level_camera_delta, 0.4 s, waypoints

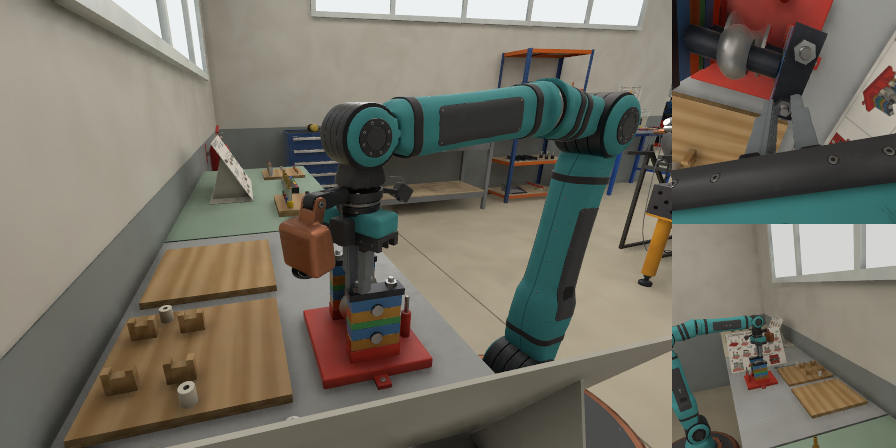R 31 268 477, 1 100 0, 71 0 -70, 16. Base. Camera 1282, 0 34 94, 100 1 0

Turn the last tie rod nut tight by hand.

R499500500501615501484 B500500500
